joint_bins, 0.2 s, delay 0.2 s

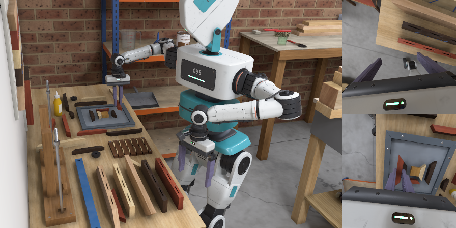R joints 96 130 -107 115 -98 80 -79, 148 -577 90, 0 1 -100, 91 -42 -1, 19. L joints 108 56 -117 117 -87 75 -121, 399 250 138, 0 0 -100, 0 -100 0, 128. Torso joints 362. Base. Camera 1347 1035 957, -65 -64 -42, -72 69 6

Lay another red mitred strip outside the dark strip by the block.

128 128 128 128 128 128 128 0 128 128 128 128 128 128 128 255 128 128 128 128
